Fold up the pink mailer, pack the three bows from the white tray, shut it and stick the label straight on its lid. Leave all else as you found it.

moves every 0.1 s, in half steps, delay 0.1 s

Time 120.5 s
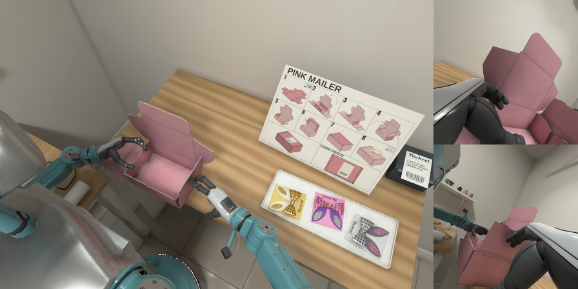C556 R475688333438569537464433565096t515488623i521606624m504606625e535641241 L418691373588521456453516413063t515492624i521415626m504414626e319688318

R499486530520476477500
R495490530517478481500
R490492527514482486500t500502501i501498501m500498500 Lt495504500
R486496524511484494500e502502539 Lt498497501i500503500m500502500
R483498519510486500500i501497501e498508538 Lt500492501i500505500m500504500
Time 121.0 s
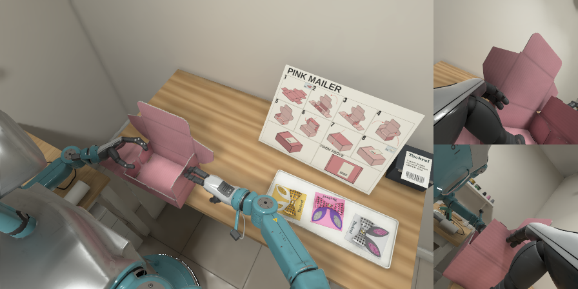C556 R474685341444574537439433542096t515489623i521605624m504605625e536641254 L418691373588521456453516413062t516491624i521415626m504414626e319688318

R479500519508488503500 Lt499490500i500507500m500504499
R477500517505488505500i500499500 Lt498495500i500503500
R486502510 Lt498500500i500499500m500501500
Lt498504500
R498500500i499501500m501501500 Lt498505500i500497500m500499500
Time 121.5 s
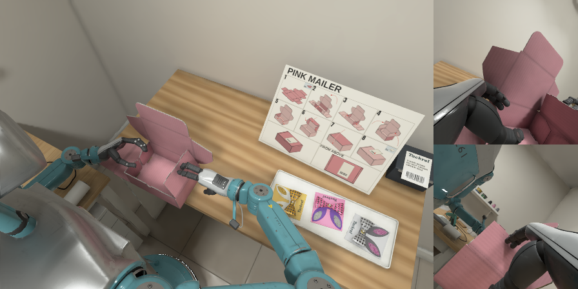C556 R469685345439571535437429533096t515490623i522602625m504603625e536643260 L418692373588521456453516413051t517484625i521419626m505416625e319688317

R498500500500500500500 Li500498500
Lt498505500i500498500
R498502502t500502501i500497501m500499500 Li500498500
R486504510499500496500
R468508521498500489500t500504501i500499500m500498500 L500506500t497504500
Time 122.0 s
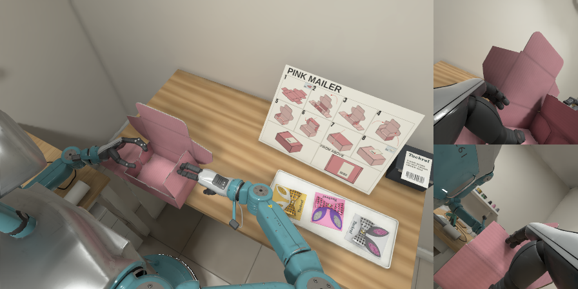C556 R469685345438571535438429533096t515490624i521603625m504603625e536644260 L418692373588521456453516413056t518486625i521416626m505415625e319688317

R459516526498500486500i500498500m500497500 L500506500498500500500
R460524524498500486500t500504500m500497500
R467532519497500483500 L500506498498500502500
R475536518495502481500t500503499i500501498m500497500
R481532515495502483500t500504500i500497498m500495500
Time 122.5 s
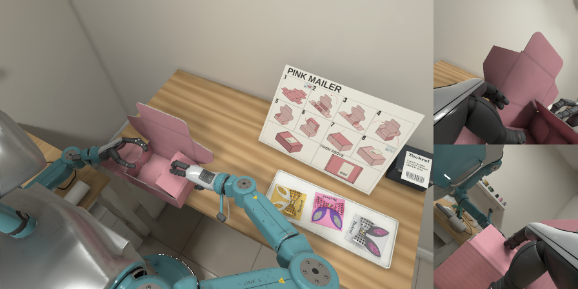C556 R460691351448579533429439535086t515496624i521595627m504598625e534643272 L418692373588521456453515413057t518487625i521416626m505415625e319688317

R488524510494502485500t500505500i500503499m500495500
R495518507494502485500t500505500i500508498m500495500
R497514508496502487500t500508500i500497500m500498500
R497512508494500487500
R497512508492500485500t500504501
